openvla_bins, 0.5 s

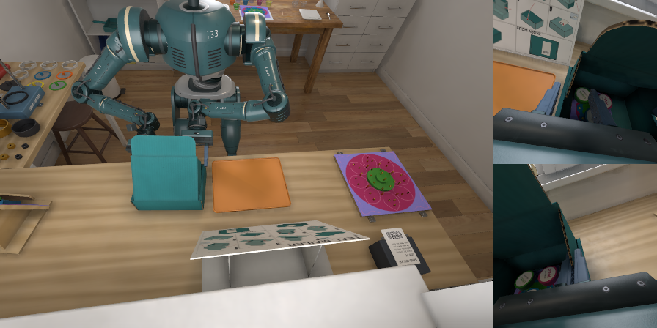R -380 27 784, -1 92 -39, -100 -2 -2, 2. L -178 -2 796, 2 98 -18, -99 0 -13, 50. Base. Camera 774, 6 -59 -80

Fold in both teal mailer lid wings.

128 128 128 128 128 128 1 130 118 121 153 134 140 116 128 128 128
